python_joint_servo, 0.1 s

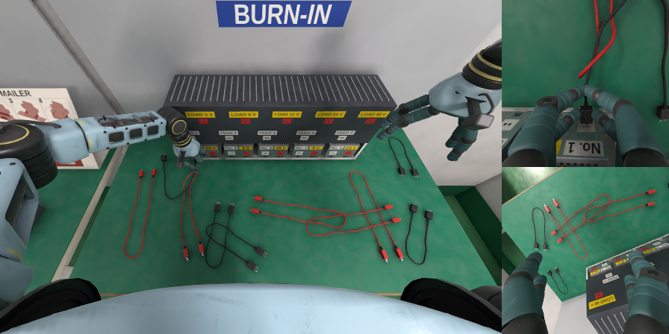R joints 106 80 -85 115 102 -107 -28, 392 -350 349, 0 0 -100, 42 91 0, 112, tips 19 -66 131, 19 66 131, -19 66 131, -19 -66 131. L joints 81 38 -109 77 88 -60 -50, 538 212 51, 6 -4 -100, 3 100 -4, 0, tips 19 4 130, 19 -5 132, -19 -12 130, -19 15 130. Torso joints 762. Base. Head 0 57. Camera 124 -1 649, 55 0 -84, 0 -100 0
right.servo_j([1.848, 1.396, -1.480, 2.007, 1.776, -1.874, -0.489])
right.gripper.move(0.112)
right.move_thumb(0.019, -0.066, 0.131)
right.move_index(0.019, 0.066, 0.131)
right.move_middle(-0.019, 0.066, 0.131)
right.move_ring(-0.019, -0.066, 0.131)
left.servo_j([1.415, 0.655, -1.909, 1.349, 1.532, -1.045, -0.878])
left.gripper.move(0.000)
left.move_thumb(0.019, 0.004, 0.130)
left.move_index(0.019, -0.005, 0.132)
left.move_middle(-0.019, -0.012, 0.130)
left.move_ring(-0.019, 0.015, 0.130)
torso.move(0.762)
base.move(0.000, 0.000, 0.000)
head.move(-0.001, 0.988)

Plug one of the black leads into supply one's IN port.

right.servo_j([1.847, 1.394, -1.480, 2.005, 1.775, -1.873, -0.490])
left.servo_j([1.410, 0.637, -1.902, 1.314, 1.530, -1.038, -0.891])
left.move_thumb(0.019, -0.037, 0.091)
left.move_index(0.019, 0.044, 0.065)
left.move_middle(-0.019, 0.038, 0.072)
left.move_ring(-0.019, -0.036, 0.073)
